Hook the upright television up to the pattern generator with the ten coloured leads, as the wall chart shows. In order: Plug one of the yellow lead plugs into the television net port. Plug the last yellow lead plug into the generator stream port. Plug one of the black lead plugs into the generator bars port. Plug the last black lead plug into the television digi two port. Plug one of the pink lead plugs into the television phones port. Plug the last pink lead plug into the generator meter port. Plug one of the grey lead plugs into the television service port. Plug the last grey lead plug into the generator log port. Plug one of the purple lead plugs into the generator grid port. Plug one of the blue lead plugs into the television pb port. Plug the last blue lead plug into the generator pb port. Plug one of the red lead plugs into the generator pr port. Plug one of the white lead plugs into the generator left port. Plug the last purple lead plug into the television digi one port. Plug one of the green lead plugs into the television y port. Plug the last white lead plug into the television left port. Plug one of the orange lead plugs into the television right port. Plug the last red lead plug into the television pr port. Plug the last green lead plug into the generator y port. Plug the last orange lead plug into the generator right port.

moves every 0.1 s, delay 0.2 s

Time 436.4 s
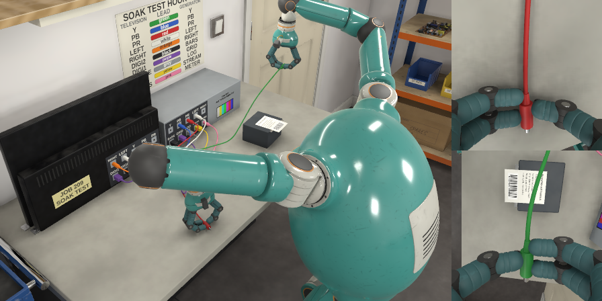C535 R549666618500600500410500543005t500488628i512510630m488511631e621630614 L484735488514599502586487549008t500514630i512490630m488488630e461633428

Lt500491496i500505498m500507497
Lm500506497
hold
Li500505498
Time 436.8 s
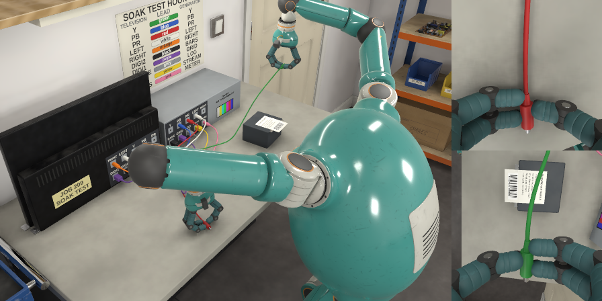C535 R549666618500600500410500543005t500488628i512510630m488511631e621630614 L484735488514599502586487549005t500512629i512490629m488489630e461633428

hold
L500499500t500492495i500506497m500508496
L498491502t500489493i500509496m500510495
L496482505500502500500
L493473509500511500500t500488493i500509495m500510495
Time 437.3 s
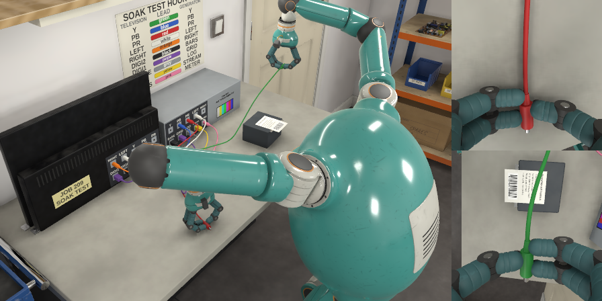C535 R549666618500600500410500543005t500488628i512510630m488511631e621630614 L484735488514599502586487549005t500512629i512490630m488489630e461632428

L491469511500522500500
L488469516500531500500i500509495m500511495
L487472520500536500500
L486475524501539500500
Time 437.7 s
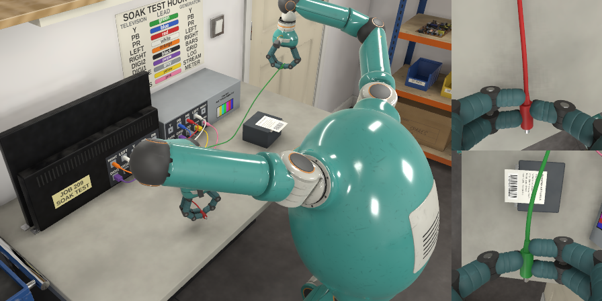C535 R549666618500600500410500543005t500488628i512510630m488511631e621630614 L480723491514599499595487529004t500511629i512491630m488489630e462628429

L485477526501540500500e498493527
L484480528500540501500e498493531
L484483529500539501500e498496532
L484485530500539500500e499497531
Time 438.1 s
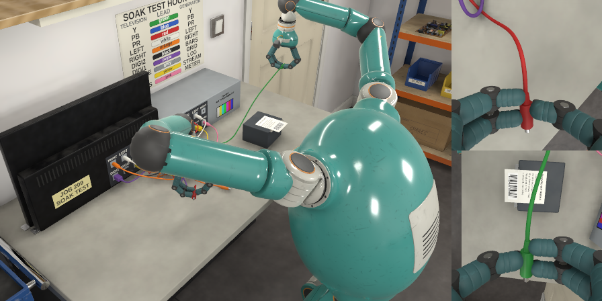C535 R549666618500600500410500543005t500488628i512510630m488511631e621630614 L474713502512599492595486473004t500511629i512491630m488489631e461626440

L484487531500539500500e499500531
L485488532501539500500e500501532
L485490533500539500500
L486492534500539501500
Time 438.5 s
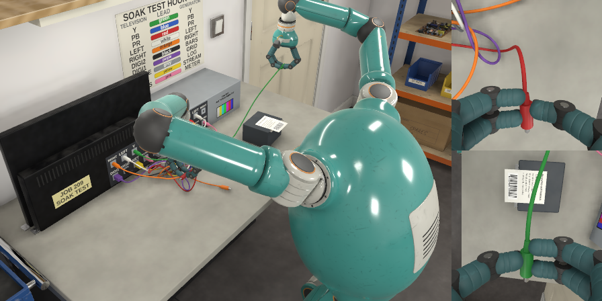C535 R549666618500600500410500543005t500488628i512510630m488511631e621630614 L466706514507599486565485426004t500511629i512491630m488489631e461625454

L487495535500540501500
L489498535500539501500e505506532
L489499535500539500500e506507531
L490500536501539500500e507507530
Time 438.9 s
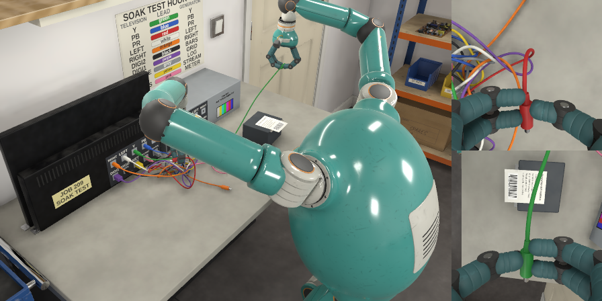C535 R549666618500600500410500543005t500488628i512510630m488511631e621630614 L460703529499599484514484402004t500511629i512491630m488489631e462628468

L490504536500539501500
L489506536500539501500
L488510535500537501500
L487515531501525501500
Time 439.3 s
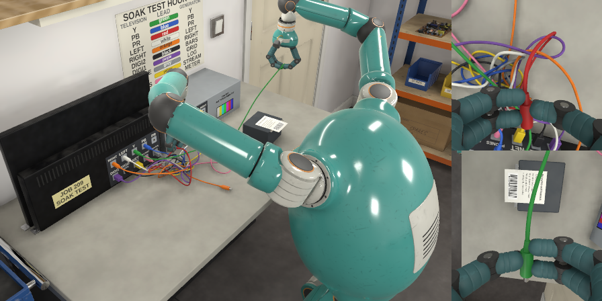C535 R549666618500600500410500543005t500488628i512510630m488511631e621630614 L455704545491599487458484411004t500511629i512491630m488489631e465633481

L486520527501513501500
L487522519500505501500
L489520512
L493512505
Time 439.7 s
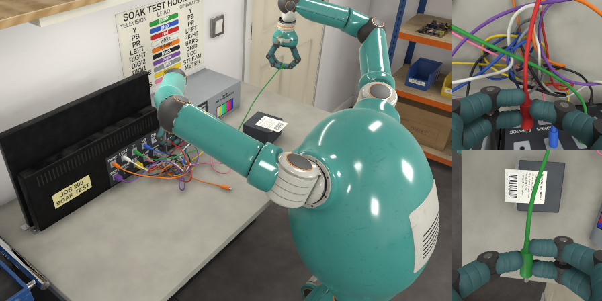C535 R549666618500600500410500543005t500488628i512510630m488511631e621630614 L449711557487599490432484428004t500511629i512491630m488489631e469642492

L498504501501500500500
L500500500
hold
L499500501
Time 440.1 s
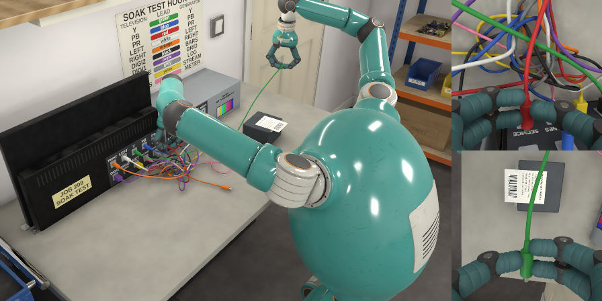C535 R549666618500600500410500543005t500488628i512510630m488511631e621630614 L447715559487599490432484429004t500511629i512491630m488489631e469644493

L495500504
L491499507e507502510
L488499509
L488498509501500501500
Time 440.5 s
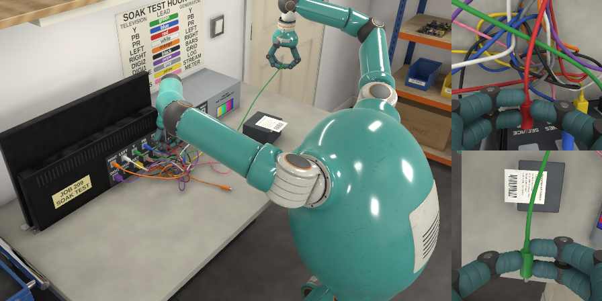C535 R549666618500600500410500543005t500488628i512510630m488511631e621630614 L445715560487599490432484429004t500511629i512491630m488489631e470645496

L492500507
L494499505
L496500503
L496501502
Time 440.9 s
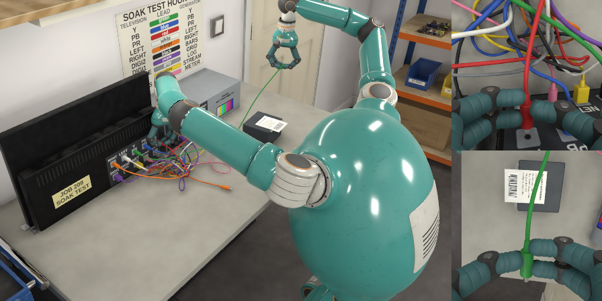C535 R549666618500600500410500543005t500488628i512510630m488511631e621630614 L441714564487599491432484428004t500511629i512491630m488489631e473647500

L497501503
L497500503
L497500502500500501500
hold
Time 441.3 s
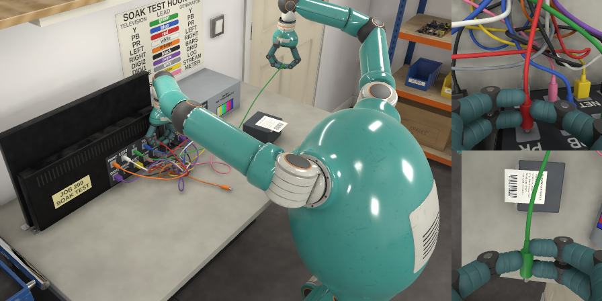C535 R549666618500600500410500543005t500488628i512510630m488511631e621630614 L440715565487599491432484428004t500511629i512491630m488489631e475649501

hold
L497499502t500487492i500510495m500511494
L496499503
L495500504t500486491i500511494m500512493
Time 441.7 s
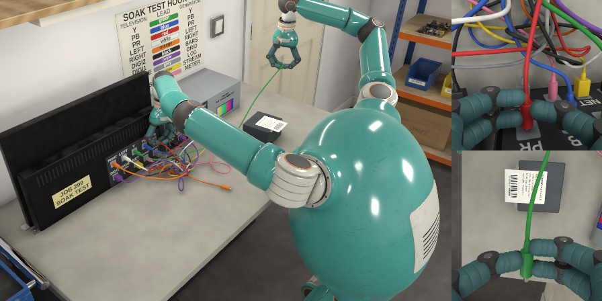C535 R549666618500600500410500543005t500488628i512510630m488511631e621630614 L439715565486599491432484429004t500511629i512491630m488489631e475649502

L494500505501500501500
L494500505503500502500
L495500505503501503500
L494500505
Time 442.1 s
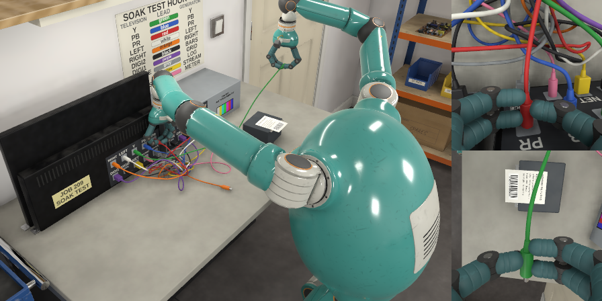C535 R549666618500600500410500543005t500488628i512510630m488511631e621630614 L438715566486599491432484428004t500511629i512491630m488490631e475650503

L493500505
L493500505501500501500
hold
hold
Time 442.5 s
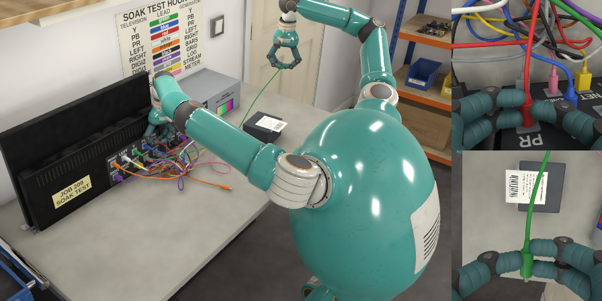C535 R549666618500600500410499543005t500488628i512510630m488511631e621630614 L438714566484598493432484429004t500511629i512491629m488490631e475649502

hold
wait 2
L497500503
L500500501i500510495
L500500500t500490494i500506497m500508496
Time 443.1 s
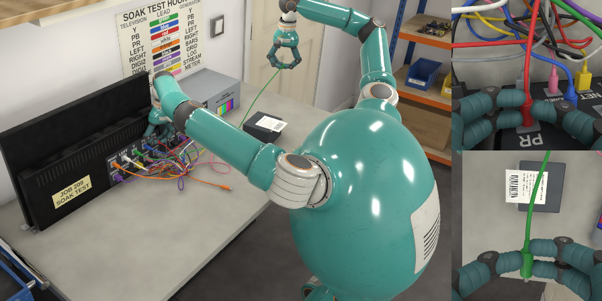C535 R549666618500600500410499543005t500488628i512510630m488511631e621630614 L438714566483598494432484429004t500512629i512491629m488490631e474649501

Lt500499497i500499499m500501498
Lt500504500i500494501m500496500
Lt500505500i500494501m500495500
Lt500505501i500494502m500495500
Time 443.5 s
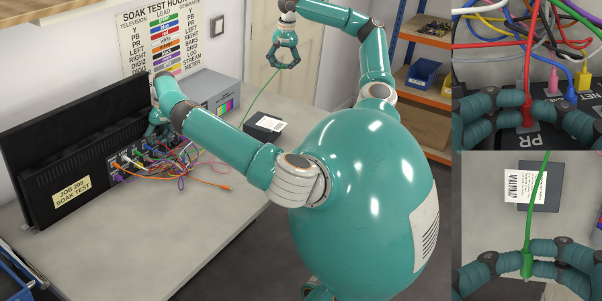C535 R549666618500600500410500543005t500488628i512510630m488511631e621630614 L438714566483598494432484429006t500512629i512490629m488489631e473648500

Li500497501m500497500
Lt500501500i500499500m500499500
Lt500501500i500498500m500498500
L500497500t500501500
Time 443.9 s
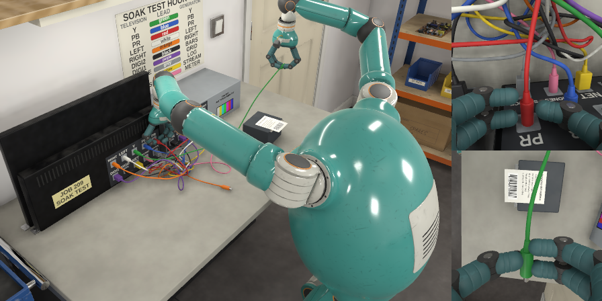C535 R549666618500600500410500543005t500488628i512510630m488511631e621630614 L438714566483598494432484429016t500518630i512484631m488484631e474648500

L501493499t500503500i500496500m500496500
L506488495t500504500i500496500m500496500
L513484490
L518480483500501498500e488475477
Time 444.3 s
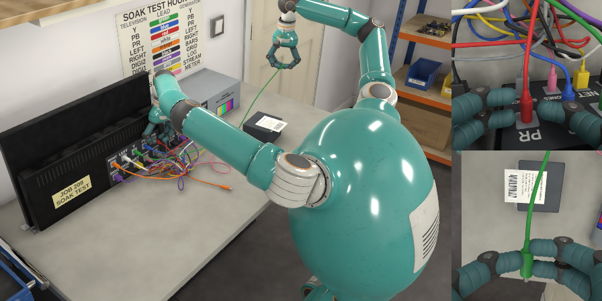C535 R549666618500600500410500543005t500488628i512510630m488511631e621630614 L439712565483598494432484429022t500520630i512481631m488481631e473646499

L522478477500502497500t500503500i500497500m500497500
L526478469500503496500t500511501i500489500m500489500
L529479462500504494500t500514505i500481510m500481510
L529484456499505493500t500518514i500482515m500482515e487480455
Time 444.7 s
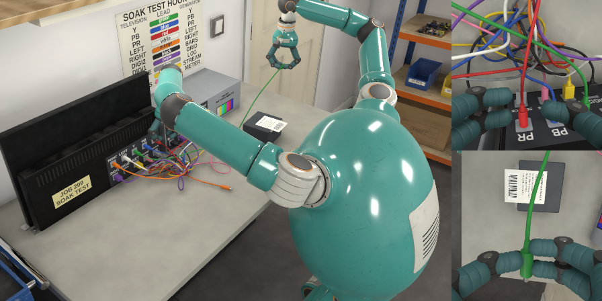C535 R549666618500600500410500543005t500488628i512510630m488511631e621630614 L448703556485599495430486430031t500525630i512476631m488476631e467635486

L529487452499505494500t500517514i500488512m500488512
L529489450499505494500t500511510i500492507m500492507
L529492449498505493500
L526492453498505494500e496492457
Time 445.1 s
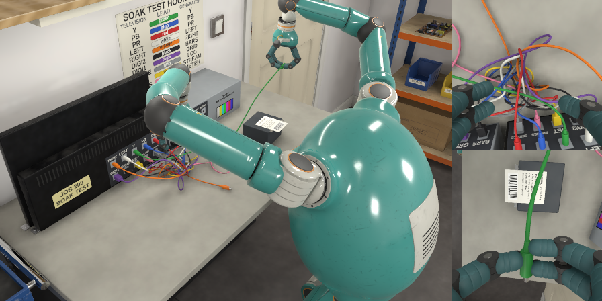C535 R549666618500600500410500543005t500488628i512510630m488511631e621630614 L461697536493600496424492436071t500545644i512457645m488457645e462628465

L523492458499505495500e499492462
L522493462499504495500e500497465
L519494467499503495500e502497472
L515497472498502496500
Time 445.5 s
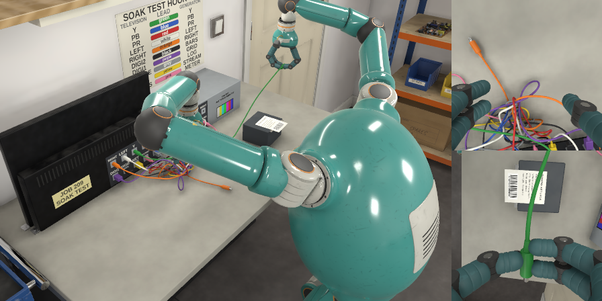C535 R549666618500600500410500543005t500488628i512510630m488511631e621630614 L472693518500600495419497441075t500546646i512454647m488454647e461625448

L511496479499502498500
L506497489
L502499496
hold
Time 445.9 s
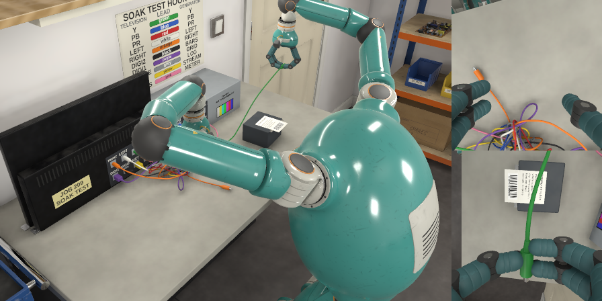C535 R549666618500600500410500543005t500488628i512510630m488511631e621630615 L478692508504600494418500443075t500546646i512454647m488454647e462625440

hold
B504501500
B515505500
L499501501 B528510500
